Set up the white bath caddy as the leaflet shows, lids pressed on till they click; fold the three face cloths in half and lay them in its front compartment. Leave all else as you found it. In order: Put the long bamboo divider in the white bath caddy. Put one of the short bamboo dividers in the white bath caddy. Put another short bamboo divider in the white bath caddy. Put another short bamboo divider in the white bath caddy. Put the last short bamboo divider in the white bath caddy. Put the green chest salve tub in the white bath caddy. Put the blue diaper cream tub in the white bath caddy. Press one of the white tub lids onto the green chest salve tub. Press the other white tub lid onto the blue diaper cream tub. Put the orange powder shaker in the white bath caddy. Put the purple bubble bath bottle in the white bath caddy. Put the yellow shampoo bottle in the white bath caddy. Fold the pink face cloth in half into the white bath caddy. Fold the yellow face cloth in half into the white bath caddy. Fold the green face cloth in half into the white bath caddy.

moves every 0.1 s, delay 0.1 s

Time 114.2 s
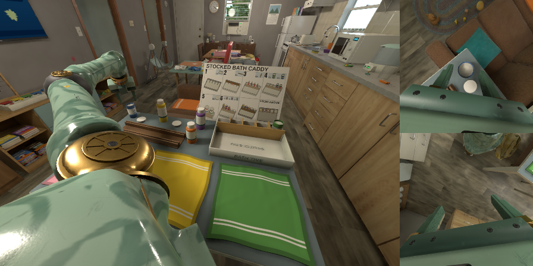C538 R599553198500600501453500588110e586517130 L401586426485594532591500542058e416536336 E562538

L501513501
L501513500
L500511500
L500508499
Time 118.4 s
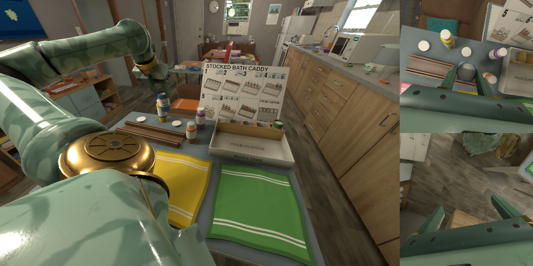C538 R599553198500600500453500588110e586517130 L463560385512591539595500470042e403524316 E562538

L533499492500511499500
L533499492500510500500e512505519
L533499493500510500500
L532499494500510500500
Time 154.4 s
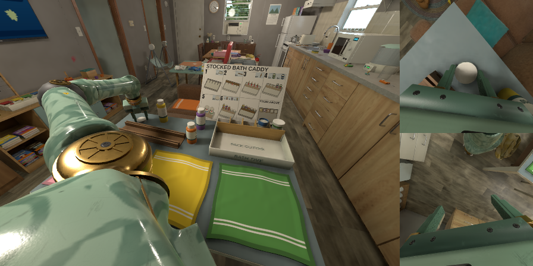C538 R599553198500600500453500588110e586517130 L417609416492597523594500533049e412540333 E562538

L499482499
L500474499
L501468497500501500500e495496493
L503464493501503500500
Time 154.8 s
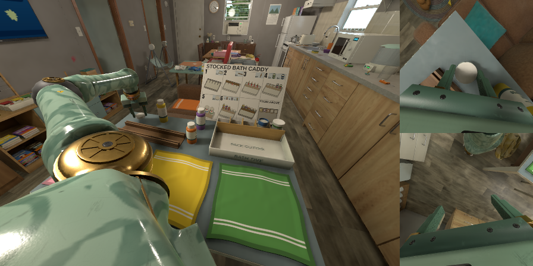C538 R599553198500600500453500588110e586517130 L417598415492597523594500533049e410538331 E562538

L506464489502504500500
L509465485502504501500
L512466483502504501500
L515472483502504500500
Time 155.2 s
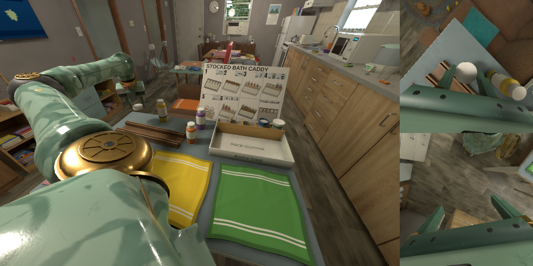C538 R599553198500600500453500588110e586517130 L421582409492596527596500527049e406533324 E562538

L517478483501505500500
L519484485501506500500
L522488487501508500500
L526491487501509500500
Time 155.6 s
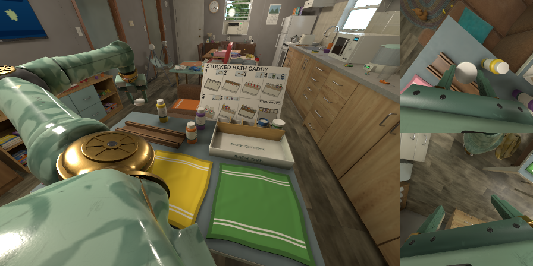C538 R599553198500600500453500588110e586517130 L428575404494595530598500520049e404530320 E562538

L529491486501509500500e499499498
L532492485501509499500e499500498
L534493485501509499500e501499501
L536493485501509500500
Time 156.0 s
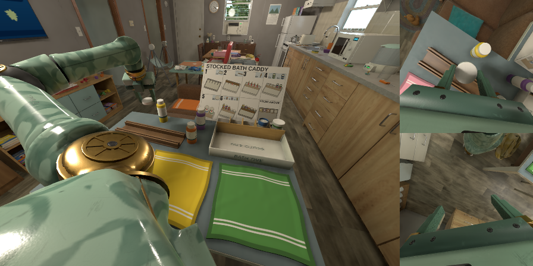C538 R599553198500600500453500588110e586517130 L443571397499594533600500504049e403528319 E562538

L536494485501509500500
L537495485501509500500
L537496486501509499500
L537498487501509499500
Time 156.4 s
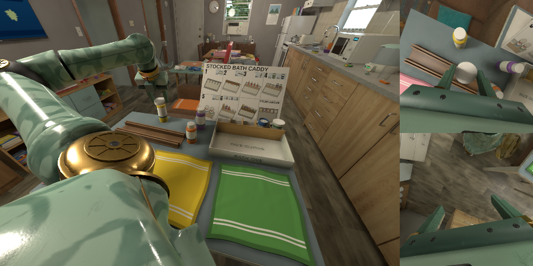C538 R599553198500600500453500588110e586517130 L458569391503594534600500492049e405527321 E562538

L536498488501509500500
L535499488501510500500e510505515
L534500489500511500500
L535499490500512499500
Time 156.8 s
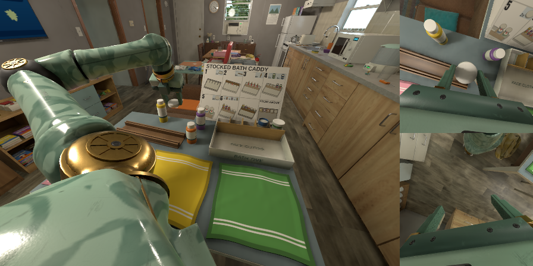C538 R599553198500600500453500588110e586517130 L474569386508593535597500478049e408527326 E562538

L535500491500512500500
L536500493500512500500
L536499494499512500500
L536499494499512500500
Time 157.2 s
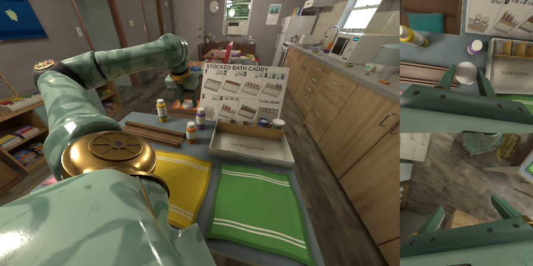C538 R599553198500600500453500588110e586517130 L492569382514594532591500458049e418530337 E562538

L536499494500511499500
L536499495500511499500
L536500496500512500500
L536500496500512500500
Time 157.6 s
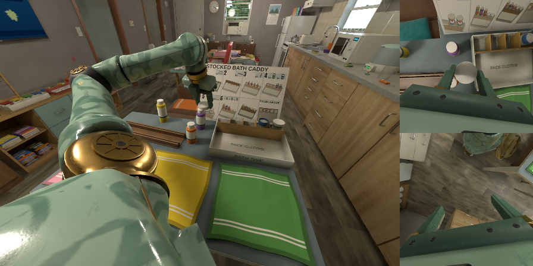C538 R599553198500600500453500588110e586517130 L508569380520594528582500442049e429536346 E562538

L535499497500511500500
L535500497499510501500
L536501497499509501500
L535503499499508501500
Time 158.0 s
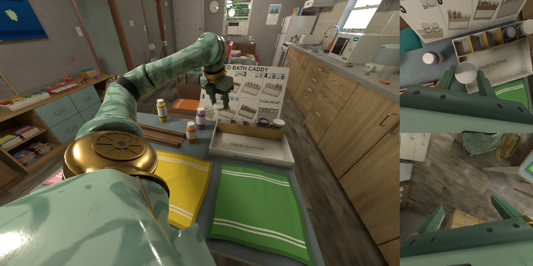C538 R599553198500600500453500588110e586517130 L524569379523595523572500430049e445545353 E562538

L535504501499508502500e539512509
L536505502499508502500
L535506502499507501500
L535507502499507501500
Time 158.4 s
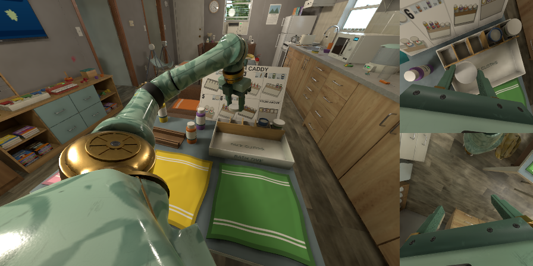C538 R599553198500600500453500588110e586517130 L539572379522596517563500422049e463550357 E562538

L534508502499508501500
L534509502499507501500
L533510502500506501500
L532512502500505501500
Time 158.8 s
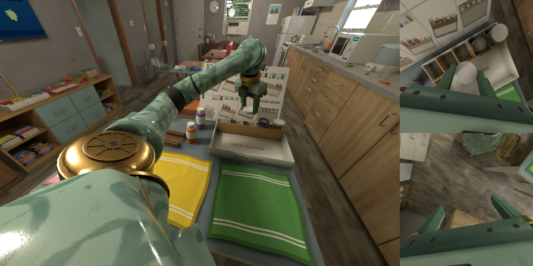C538 R599553198500600500453500588110e586517130 L554576380521597513554500416049e479553356 E562538

L531514503500504500500
L525512503501503500500
L517509502501502500500
L508505501
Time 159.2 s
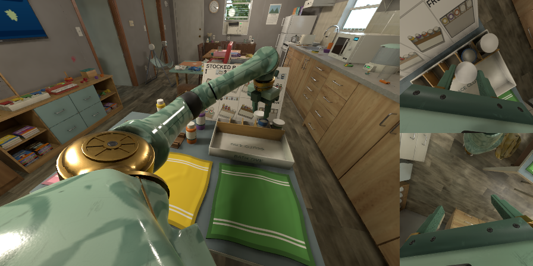C538 R599553198500600500453500588110e586517130 L566581381521597512549500413049e491555353 E562538

hold
hold
hold
L502500502
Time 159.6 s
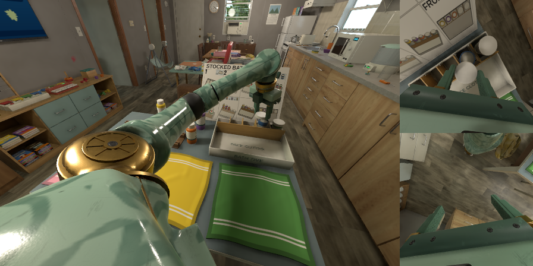C538 R599553198500600500453500588110e586517130 L566582381521597512549500413049e491556353 E562538

L506501504
L509504505
L510506506
L509508506
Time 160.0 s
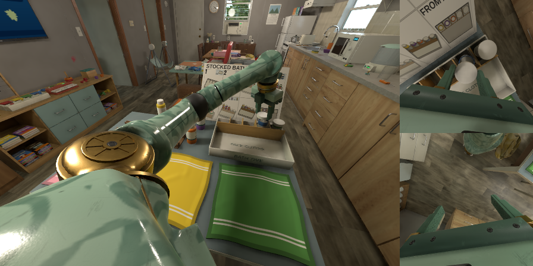C538 R599553198500600500453500588110e586517130 L570584384521597512549500413049e496556351 E562538

L507509504501501499500
L504509502
L502507501
L500504500
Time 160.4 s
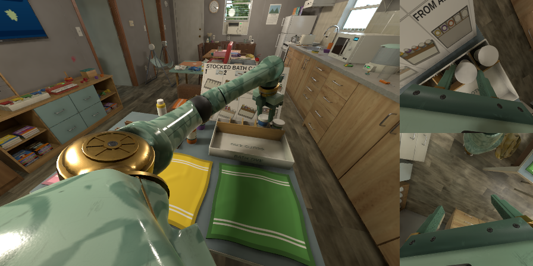C538 R599553198500600500453500588110e586517130 L572588385521597512549500413049e497557350 E562538

hold
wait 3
L500500499
hold
L500501500
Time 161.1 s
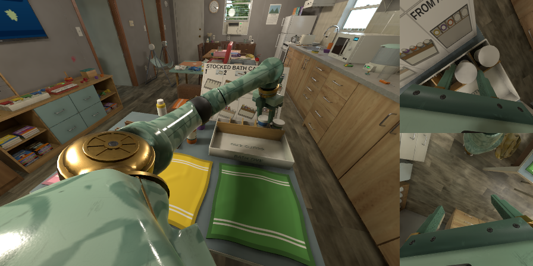C538 R599553198500600500453500588110e586517130 L572588385522597512549500413049e497558350 E562538

L500501500
hold
L499501499
hold
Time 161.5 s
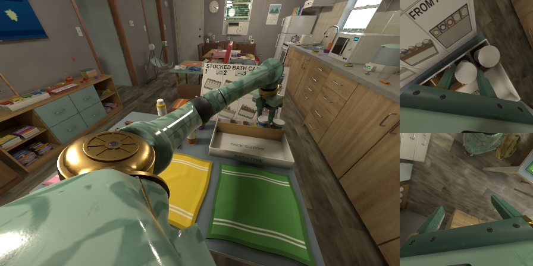C538 R599553198500600500453500588110e586517130 L572589385522597512549500413049e497558350 E562538

L499501500
hold
L500501500
L500501500
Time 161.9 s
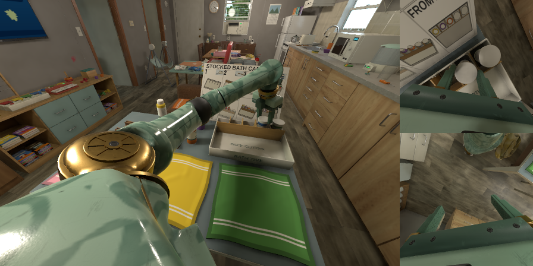C538 R599553198500600500453500588110e586517130 L572590385521597512549500413049e497558350 E562538

hold
L499501500
hold
L500501500
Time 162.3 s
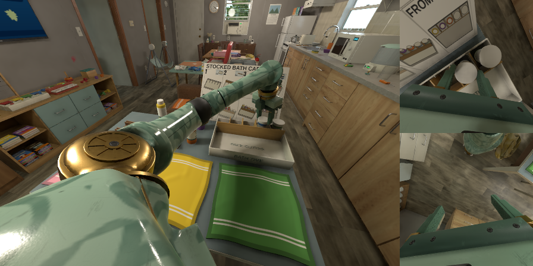C538 R599553198500600500453500588110e586517130 L572590385522597512549500413049e497559350 E562538

L500501499
hold
L499501500
hold
L499502500
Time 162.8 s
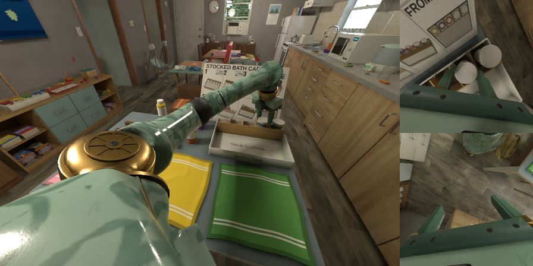C538 R599553198500600501453500588110e586517130 L572591385522597512549500413049e497559350 E562538

L500503500
L500500500
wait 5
L499500500
hold
L499501500
L500502500
hold
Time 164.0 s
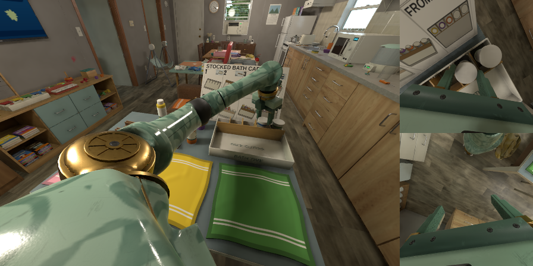C538 R599553198500600501453500588110e586517130 L572591385522597512549500413049e497559350 E562538

L500503500
L500504500
hold
L499505500
hold
L500506500
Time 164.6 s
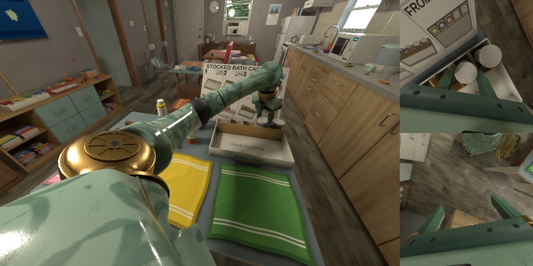C538 R599553198500600501453500588110e586517130 L572591385522597513549500413049e497559350 E562538

L500506500
L500507500
hold
L500508500
L500509500
hold
L500510500
L500511500
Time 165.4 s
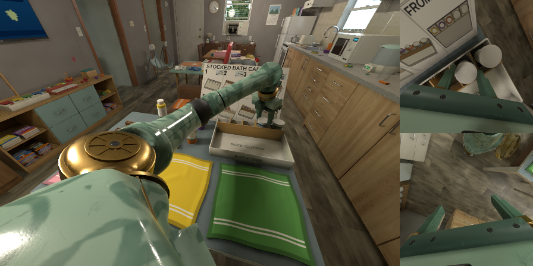C538 R599553198500600501453500588110e586517131 L572591385522597513549500413049e497559351 E562538

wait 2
L500509500
L500506500
L500504500
L500501500
L499499500
